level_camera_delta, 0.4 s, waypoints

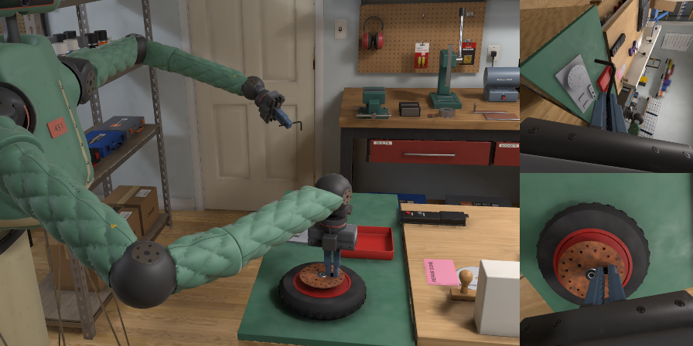R 150 727 1177, 0 100 -1, 95 -1 -30, 8. L 78 557 1872, 58 48 -66, 25 -87 -42, 4. Base. Camera 809, -1 37 93, 100 4 0

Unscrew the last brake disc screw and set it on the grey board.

R500499501500407500492 L501500501500500500496 B500500500
